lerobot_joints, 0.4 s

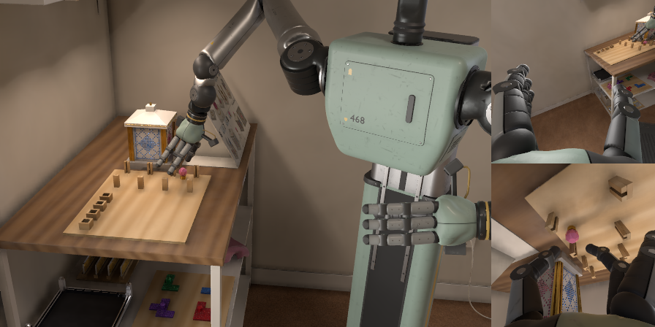R joints 53 137 -98 129 -40 -16 70, 108 -635 891, 8 -30 -95, 99 17 3, 40, tips 0 -30 145, 23 102 129, 0 28 147, -23 100 131. L joints -4 56 15 134 -49 21 136, 441 143 1118, 34 -92 -17, -90 -27 -35, 126, tips 0 76 145, 23 -74 147, 0 -74 147, -23 -74 147. Torso joints 727. Base. Camera 1161 422 1536, -73 -56 -40, -62 79 2
{"right_j1.pos": 53.3, "right_j2.pos": 137.3, "right_j3.pos": -98.0, "right_j4.pos": 129.4, "right_j5.pos": -39.8, "right_j6.pos": -15.6, "right_j7.pos": 70.1, "right_grip.pos": 32, "right_thumb_x.pos": 0.0, "right_thumb_y.pos": -29.8, "right_thumb_z.pos": 144.5, "right_index_x.pos": 23.0, "right_index_y.pos": 102.3, "right_index_z.pos": 129.4, "right_middle_x.pos": 0.0, "right_middle_y.pos": 28.0, "right_middle_z.pos": 146.5, "right_ring_x.pos": -23.0, "right_ring_y.pos": 100.0, "right_ring_z.pos": 131.5, "left_j1.pos": -3.9, "left_j2.pos": 56.2, "left_j3.pos": 14.5, "left_j4.pos": 134.3, "left_j5.pos": -49.3, "left_j6.pos": 21.5, "left_j7.pos": 136.0, "left_grip.pos": 100, "left_thumb_x.pos": 0.0, "left_thumb_y.pos": 75.8, "left_thumb_z.pos": 144.9, "left_index_x.pos": 23.0, "left_index_y.pos": -74.1, "left_index_z.pos": 146.5, "left_middle_x.pos": 0.0, "left_middle_y.pos": -74.1, "left_middle_z.pos": 146.5, "left_ring_x.pos": -23.0, "left_ring_y.pos": -74.1, "left_ring_z.pos": 146.5, "t1.pos": 727.5, "forward.pos": 0.0, "left.pos": 0.0, "turn_left.pos": 0.0}

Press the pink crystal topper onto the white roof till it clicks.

{"right_j1.pos": 54.2, "right_j2.pos": 134.7, "right_j3.pos": -101.3, "right_j4.pos": 127.6, "right_j5.pos": -37.5, "right_j6.pos": -17.3, "right_j7.pos": 69.2, "right_grip.pos": 28, "right_thumb_x.pos": 0.0, "right_thumb_y.pos": -27.3, "right_thumb_z.pos": 144.5, "right_index_x.pos": 23.0, "right_index_y.pos": 102.2, "right_index_z.pos": 129.5, "right_middle_x.pos": 0.0, "right_middle_y.pos": 24.5, "right_middle_z.pos": 146.5, "right_ring_x.pos": -23.0, "right_ring_y.pos": 103.0, "right_ring_z.pos": 129.5, "left_j1.pos": -3.9, "left_j2.pos": 56.2, "left_j3.pos": 14.5, "left_j4.pos": 134.3, "left_j5.pos": -49.3, "left_j6.pos": 21.4, "left_j7.pos": 136.0, "left_grip.pos": 100, "left_thumb_x.pos": 0.0, "left_thumb_y.pos": 75.8, "left_thumb_z.pos": 144.9, "left_index_x.pos": 23.0, "left_index_y.pos": -74.1, "left_index_z.pos": 146.5, "left_middle_x.pos": 0.0, "left_middle_y.pos": -74.1, "left_middle_z.pos": 146.5, "left_ring_x.pos": -23.0, "left_ring_y.pos": -74.1, "left_ring_z.pos": 146.5, "t1.pos": 727.5, "forward.pos": 0.1, "left.pos": 0.0, "turn_left.pos": 0.0}
